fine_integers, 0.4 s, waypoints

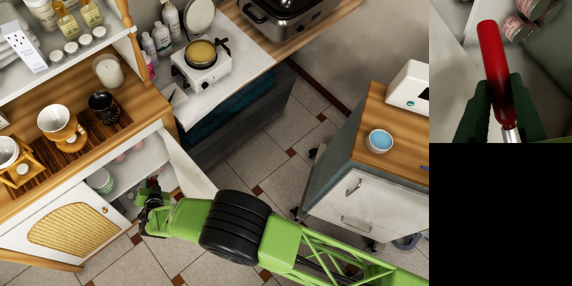R 1107 52 700, 60 -54 -59, 80 43 43, 25. Camera 679 261 1896, 23 -36 -90, -85 -53 -1
110741,5203,69962,13146,17609,-1007,2466

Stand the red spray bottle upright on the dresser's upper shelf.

112764,4427,64921,9748,19088,-2096,27
